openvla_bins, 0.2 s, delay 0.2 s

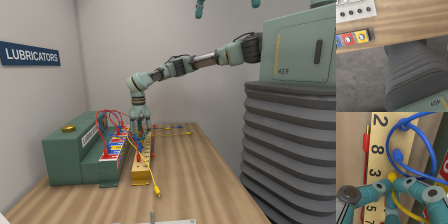R -120 111 859, 3 97 23, -96 -4 29, 2, tips 0 -9 147, 9 5 147, -7 4 147. L 116 -248 443, 3 97 23, -40 -20 89, 142, tips 0 82 147, 71 -41 147, -71 -41 147. Base. Camera 384, -3 -97 -23

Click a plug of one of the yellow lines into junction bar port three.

128 128 128 128 128 128 52 128 126 128 132 130 128 125 130 128 128 128 128 128 128 128 255 128 128 128 128 128 128 128 128 128 128 128 128
